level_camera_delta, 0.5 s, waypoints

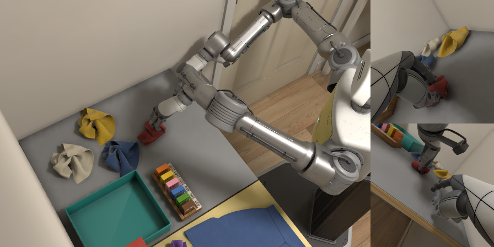R 84 1489 1093, -27 94 -21, -74 -34 -58, 0, tips 27 86 101, 32 119 131, 5 44 71, -10 41 63. L -24 1473 903, -27 95 -16, 82 31 49, 8, tips 16 -37 134, 25 -61 135, 6 -62 136, -11 -57 132. Base. Camera 1504, 5 85 52, 100 -6 0

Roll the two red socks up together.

R500500500t500500501i500500500m500500500r500500500 L495487497515500475492t501488497i499507498m500505498r500501500 B500500500
